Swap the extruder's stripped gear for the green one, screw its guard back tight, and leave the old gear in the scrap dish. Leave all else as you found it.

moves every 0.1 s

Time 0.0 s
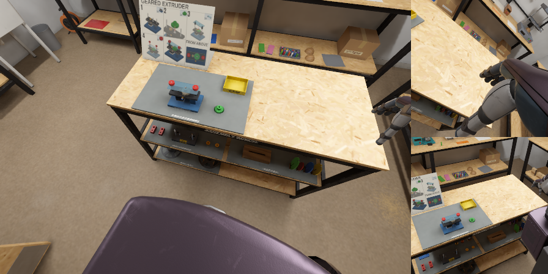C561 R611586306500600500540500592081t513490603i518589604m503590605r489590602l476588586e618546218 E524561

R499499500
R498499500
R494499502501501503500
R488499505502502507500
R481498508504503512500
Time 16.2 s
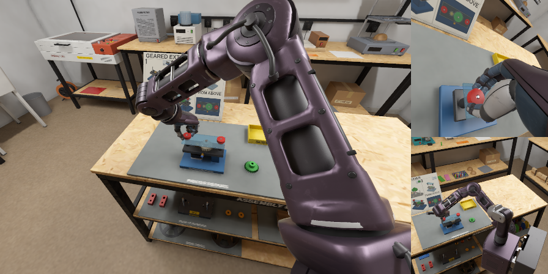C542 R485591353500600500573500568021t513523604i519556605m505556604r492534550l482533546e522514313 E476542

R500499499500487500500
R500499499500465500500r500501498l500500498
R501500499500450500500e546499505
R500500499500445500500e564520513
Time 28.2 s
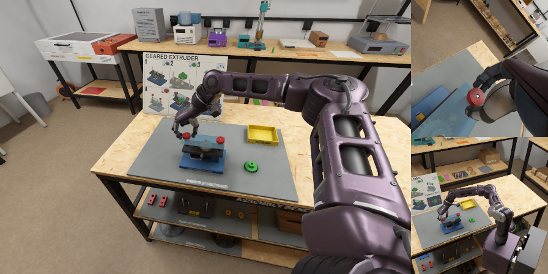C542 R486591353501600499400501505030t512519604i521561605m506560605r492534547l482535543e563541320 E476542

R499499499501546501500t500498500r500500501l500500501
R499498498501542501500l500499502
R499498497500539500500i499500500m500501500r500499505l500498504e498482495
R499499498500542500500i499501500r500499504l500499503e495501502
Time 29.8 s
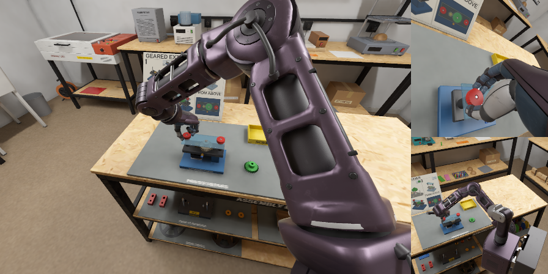C542 R486591353500600500573499568026t513520605i520558605m506558605r492533555l482532550e522513312 E476542

Rt502521493i499491497m499492497r500500498l501501498
Rt502527490i499487497m499488496r500500497
R500499500500487500500i498488497
R501499500500465500500t502525491i498487497m500489496r500500498l500500498
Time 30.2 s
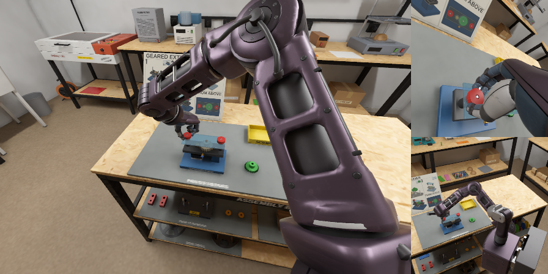C542 R486591353501600500562499579021t513523604i520556605m505556604r492534552l483533548e524513312 E476542

R501499499499449500500t503526490r500500498l500500498e550502506
R500500498499445501500i499488496r500500498e565520513
R499500498500443501500t501525490r500500498l500500498e572538515
R499500499500444501500t501523491i499488496m500490496r500500498e567548511
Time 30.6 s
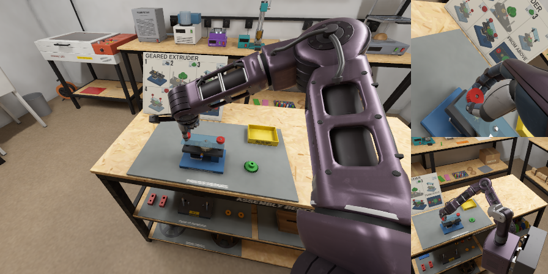C542 R485591353500600500484500599020t514523604i520556605m505556604r492533550l482533545e548520317 E476542

R500499499500446500500
R500499499501449500500t501523492i498489497r500501498l500501498
R499499499500453501500
R500499499500456501500
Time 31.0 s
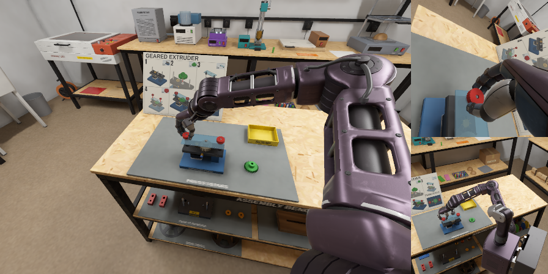C542 R485591353501600500422501562021t513523604i519557605m505556604r492534548l482534543e564531317 E476542

R500499499500458501500i499488496r499501499l500501499e508515501
R500500499500459501500
R499500499500456500500
R499499499500453500500t501521492i498490497m500490497r500501499
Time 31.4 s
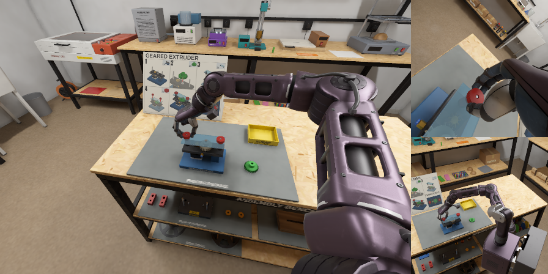C542 R485590353500600500400500503021t513523604i520556605m505556604r491535547l482535543e565539319 E476542

R499499499500450500500e472517513
R499499498500448500500t501517495i499492498m500492498r500501500
R499499498500464501500t500506499i500496499m500497499
R499500498500488500500t500499500i501500500m500501500r500499500
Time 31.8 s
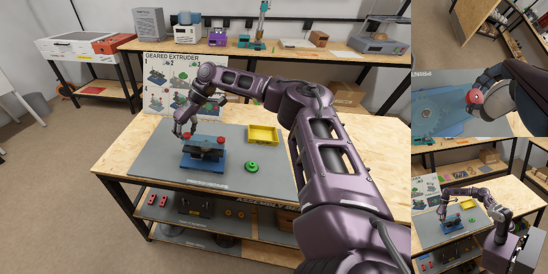C542 R486590353499600499415499447022t513522604i520557605m505556605r491536547l482535543e553546323 E476542

R500500498501518499500t500498500i500503500m500503500r500499500
R500500498501543499500t500497500i500505500m500505500e534487489
R500499498501551500500i500504500
R500499499501551500500i500501500m500501500
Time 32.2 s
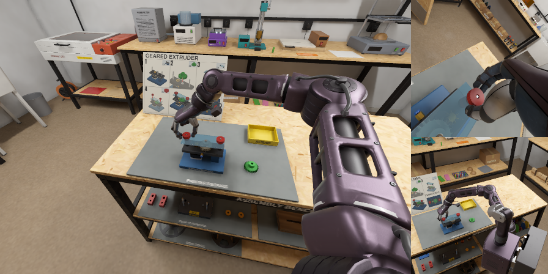C542 R485590353501600500400501504030t513519604i520561605m505561605r492535547l482535543e562541320 E476542

R499499499500547501500t500498500r500498502l501498502e514473488
R499499498500543501500i499500500m499500500r500499505l500498505
R499499498500542500500i500501500m500501500r500499504l500499503e499482495
R499499498500544500500r500500503l500500502e497502502
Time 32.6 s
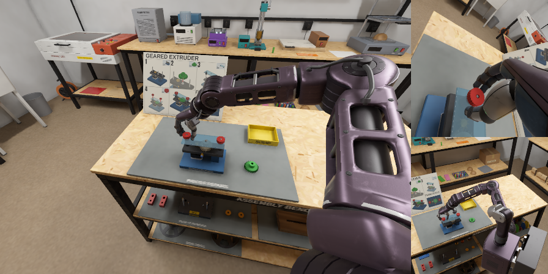C542 R486590353501600499423501564031t513517604i520561605m505561605r492533551l482533546e565531317 E476542

R499499499500548500500r500501503l500501503
R499499500501551500500r500501503
R498499500501554500500r500501503e463486507
R498500499500556500500r500500502l500500501e448469501
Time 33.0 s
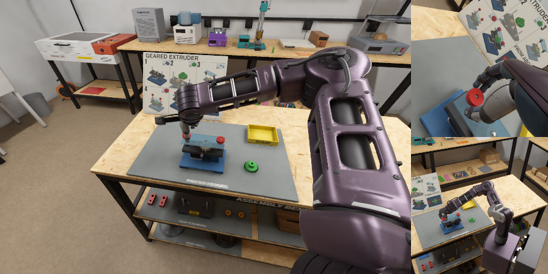C542 R485591353499600499491501600032t513517604i520561605m505562605r492534555l482534549e555529319 E476542

R499500498500556499500l501499501e435456491
R500498499500557498500e429459484
R500498500500557498500t500501500m500499500e431473482
R500498499501543499500t500505500i500496500m500496500e451488487
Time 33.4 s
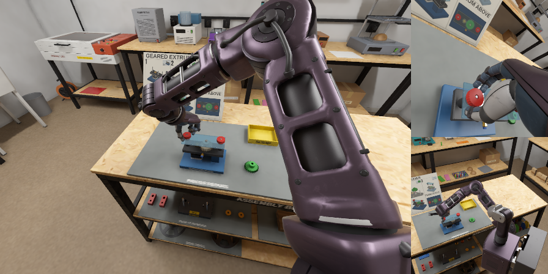C542 R486591353500600500566500575031t513518604i520561605m505561605r492534555l482533550e528514314 E476542

R499498499501519500500
R500498499500505500500t500505500i500496500m500496500
Rt500501500i500501500m500501500
Rt500508498i499498499m500498499r500500499
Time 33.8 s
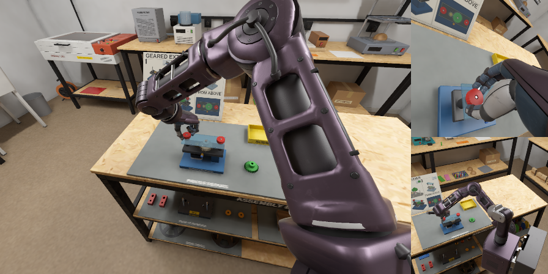C542 R486590353500600500573500568025t513520605i520558605m505558605r492534555l482533550e522513312 E476542

Rt501518494i499493498m500493497r500500497l500500498
R500500499t503527489i498487496m499488495
R501499499500486500500
R501499499500463500500t502526490i498488497m499488496r500500498l501500498
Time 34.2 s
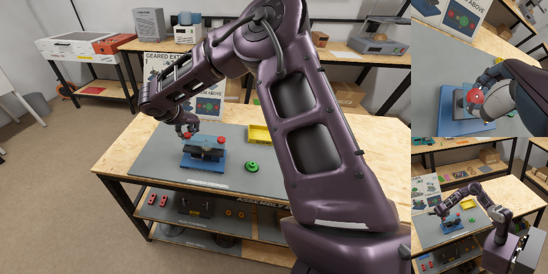C542 R486590353500600500561500579021t514523604i519557604m504556604r492534553l482533548e525513313 E476542

R501499499500448500500r500500498e549501506
R500500499500444500500r500500498l501500498e565522514
R499500499500443501500i499487496r500500498l500500498e572541515
R500499499500443501500e566540507
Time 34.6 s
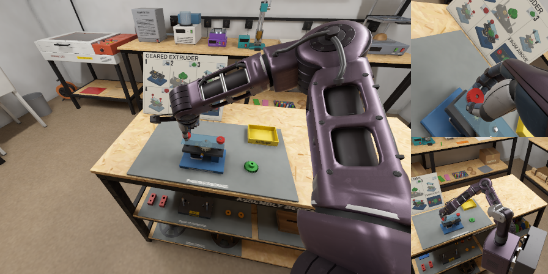C542 R485590353500600499482500598020t514524604i520557605m504556604r492534550l483533545e549521317 E476542

R500499499500446500500t501525490r500500498l500500498e550534501
R499500499500450500500
R500500499500453501500
R500499499500456501500t500524491i498488497m501490496r500501499l500501499
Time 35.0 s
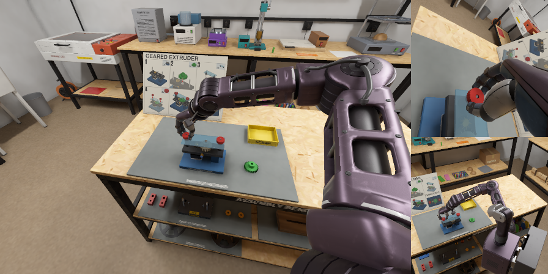C542 R486591353501600500420501561020t513524604i520557605m504556604r492534549l482533544e565532317 E476542

R499499499500458501500
R499499499500459501500
R499500499500456500500t501523492i499489497r499501499l500501499e491520508
R499500499500454500500t501521493i499490497m500490497
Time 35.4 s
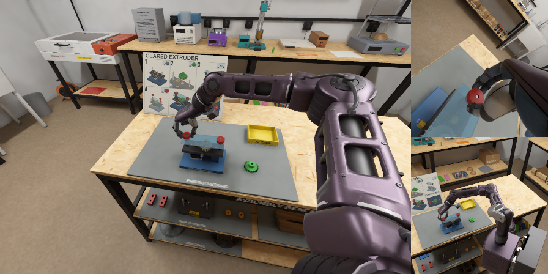C542 R485590353500600500400501501021t512523604i520556605m505557605r492535548l482535543e565540319 E476542

R499499499500449500500t501520493m500491497
R499500499500449500500t500515496i499493498m500493498
R499500498500467501500t500505499i499498500m500497499e473505508
R499499498501491500500t500499500i500501500m500501500
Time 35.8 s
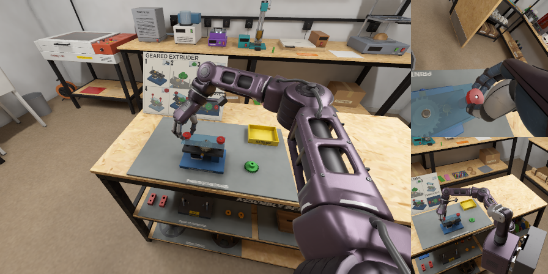C542 R485590353499600499415499447023t513522605i520557605m506557605r491535547l482535543e553546323 E476542

R500500498501521499500t500498500i500504500m500504500
R500500499501544499500t500497500i500505500m500505500
R500499499500551500500e534483486
R500499498500551500500t500497500i500501500m500501500r500500501l500500501
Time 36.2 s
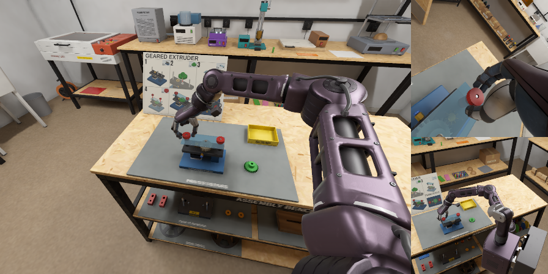C542 R485591353501600500400501505030t512519605i520561605m506562605r491535547l482535543e563542320 E476542

R499499498501548500500l500499503
R499498498501544501500i500500501r500499505
R499499498500542501500i500501500r500499504l501498504e498484496
R499500498500544500500m500501500l500500503e495500502
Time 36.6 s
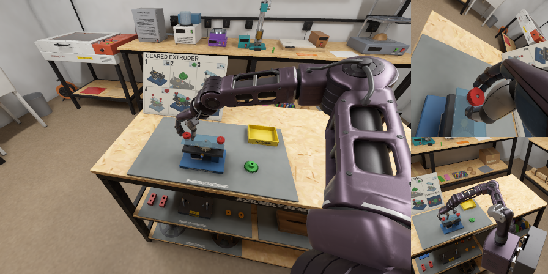C542 R486591353500600500424501565031t512517604i520562606m506561605r491534552l482533547e566532317 E476542

R499499500500548500500r500500502
R499499500500552500500l500500502
R498499499501555500500r500500502e461484507
R498499499501556499500e446466500
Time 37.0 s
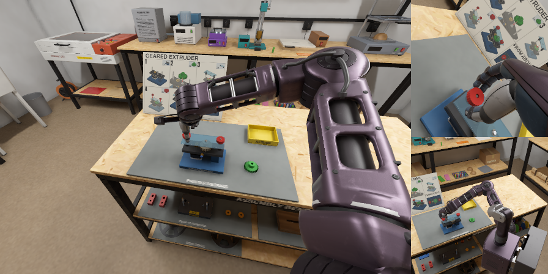C542 R485591353499600499493500600032t512517604i520562605m506562605r491534554l482533549e555529319 E476542

R499499499500556499500r500500502l501500501e435456491
R500499499500557499500e431461484
R500499499500556499500t500502500i500498500m500498500e431472481
R500497499501539499500t500505500i500495500m500496500e451485485
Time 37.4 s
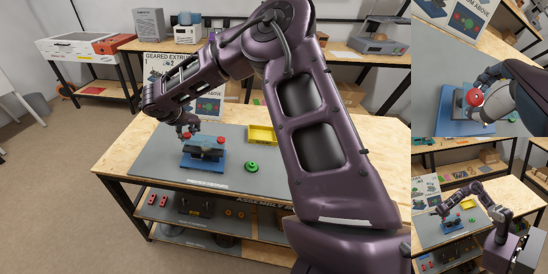C542 R486591353500600500567500574031t512518604i520561605m506561605r491534555l482533550e527514314 E476542

R499497499501518499500m500496500
R500499499t500505500i500495500m500496500
Rt501502500i500499500m499500500
Rt502513497i499495499m500496499r500500499l500500499
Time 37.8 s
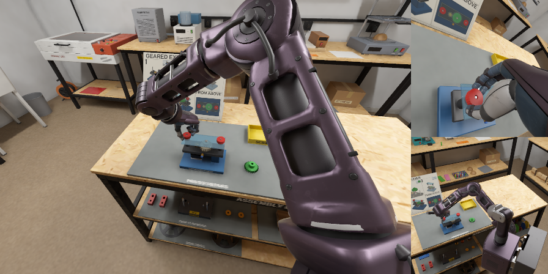C542 R486590353500600501573499568025t512520605i520557605m505558605r491534555l482533550e521513312 E476542

Rt503524492i498491497m499491497r500500498l500500498
R500500499500499500500t503528489i498488496m500489495
R500499499500483500500t503526490r500500498l501500498
R500499500499461500500t503527490i499486496m500489496r500500498l501500498
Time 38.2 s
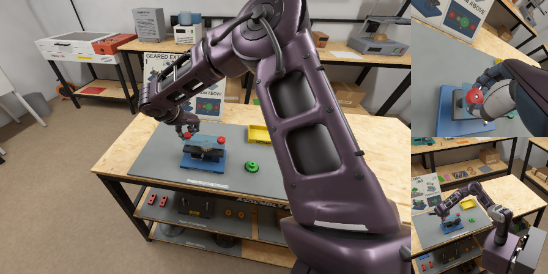C542 R486591353501600500559500581021t513523604i520557605m505556604r492534553l482533547e524512312 E476542

R500500499499447500500r500500498e555507509
R500500499500444501500t502526490r500500498l500500498e571529517
R499500499500444501500t502523491i498488496m500489496r500500498l500500498e573544516
R499499499500443501500t501520493i498490497m500491497r500500498e565544508
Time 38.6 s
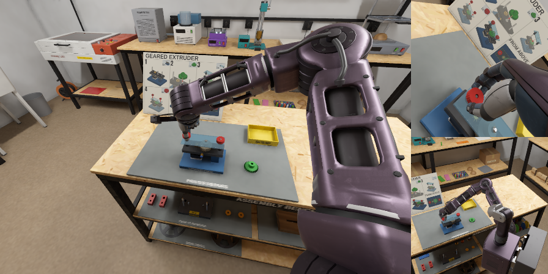C542 R485590353501600499480501598020t513524604i521557605m505556605r492534550l482533545e549521317 E476542

R499499499500446501500t501517495i498491498m500493498r500500498l500500498
R499499499501451501500t501515496r500501498l500501498
R499499499501453501500t501514496i498491498
R499500499500457501500t501513496i498492498m500494498r500501499
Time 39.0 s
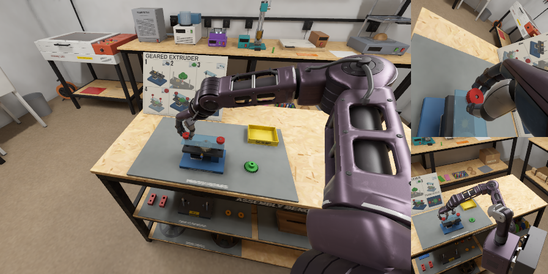C542 R485590353500600500420500560021t512523604i520557605m505556605r492535548l482534543e565531317 E476542

R499500499500459500500t501512497i499493498m500495498r500501499l500501499e505515502
R500500499500458500500
R499500499500455500500t501515496i499491498m500494498
R500500499500452500500t501518494i498491497m500493497r500501499
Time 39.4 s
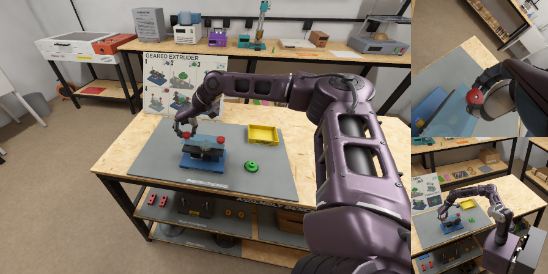C542 R485590353500600500400500499021t512523605i520557605m505556605r492536547l482535542e564540319 E476542

R500499498500449500500i498490497m500492497e472516512
R499499498500451500500t501513496i499493498m500495498
R499499498500469501500t500503500i500498500m500498500r500499500
R499499498501494500500t500498500i500501500m500501500
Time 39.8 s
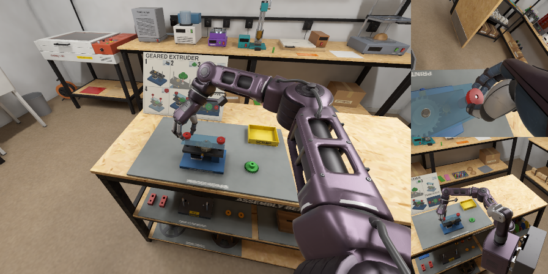C542 R486590353499600499415499447023t512521605i520557605m505556605r492536547l482535542e553546323 E476542

R500500498501524499500t500497500i500504500m500504500e520492494
R500500498501546499500t500496500i500505500m500505500
R500499498501552500500
R500499499500550501500i500502500m500501500r500500501l500500501
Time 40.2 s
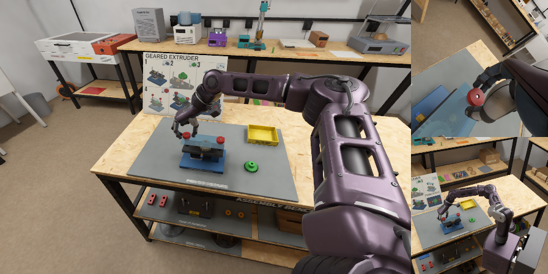C542 R485590353501600500400501508031t512518605i520562605m505561605r492535547l482535542e563541320 E476542

R499499499500546501500r500499503l500498504e512472488
R499498498501542501500m501500500r500499506l500499503
R499498497500541500500l501498505e497483496
R499499498500543500500r500499503e495506504
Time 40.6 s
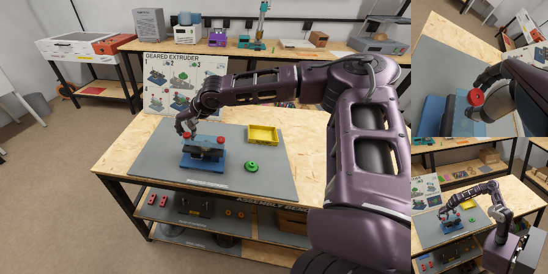C542 R486590353501600499425501566032t512517605i520562605m506561605r492534552l482533547e565531317 E476542

R499500500500547500500r500500502l501499503
R499499501501551500500r500500502
R498499499501554500500l500500501e461484507
R497500498500557500500r500500502l500500501e447469501
